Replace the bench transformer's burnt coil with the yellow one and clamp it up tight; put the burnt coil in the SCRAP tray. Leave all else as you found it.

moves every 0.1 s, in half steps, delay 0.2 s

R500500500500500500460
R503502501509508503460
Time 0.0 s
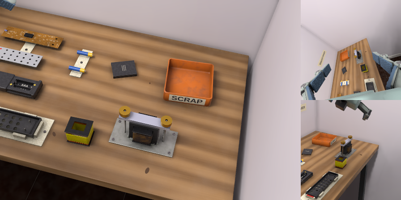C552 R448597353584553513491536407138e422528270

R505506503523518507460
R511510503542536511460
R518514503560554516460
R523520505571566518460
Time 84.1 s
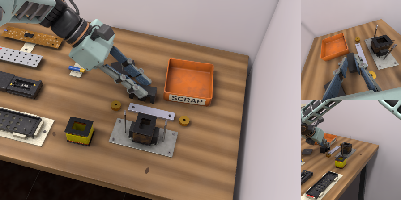C552 R502664396574566483478500403026e443569336

hold
hold
R500492500
R500470500
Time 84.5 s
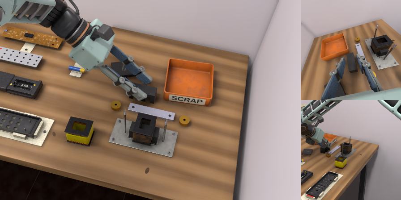C552 R502664396574566483478500403041e443569336

R500446494
R502430474
R504434448500500500528
R507462420
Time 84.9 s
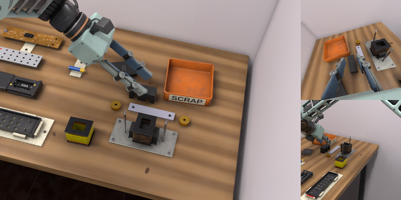C552 R502656395574566483478500402041e443562331

R509490402
R509500396498502501500
R506510410
R502530444
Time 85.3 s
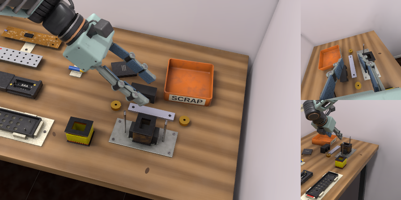C552 R504649379574565484478501402062e442551321

R503542476498502501497
R501540491
R499532498
R498530501
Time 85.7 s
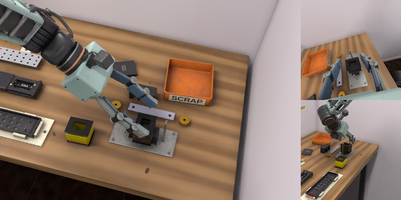C552 R505656365574566483478500403066e442548317

R499524503
R500512500
hold
hold
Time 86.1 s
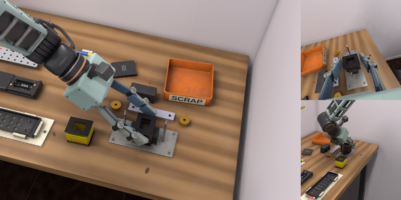C552 R505662365574565483477500403066e443551320

R500500500500500500478
hold
hold
hold
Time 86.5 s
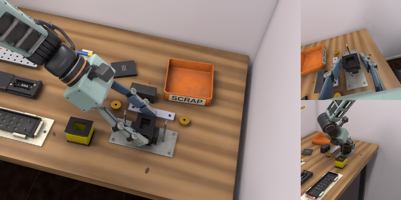C552 R505662365574566483477500403059e443551320

hold
hold
hold
R500500500500500500490
